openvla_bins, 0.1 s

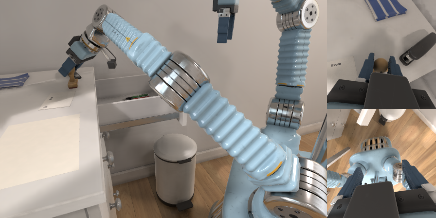R 204 -237 644, 2 90 43, 44 -40 81, 94. L -322 -132 659, -74 54 41, 19 -43 89, 35. Camera 365, -2 -90 -43

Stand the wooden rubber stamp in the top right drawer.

128 128 128 128 128 128 255 128 128 128 128 128 128 1
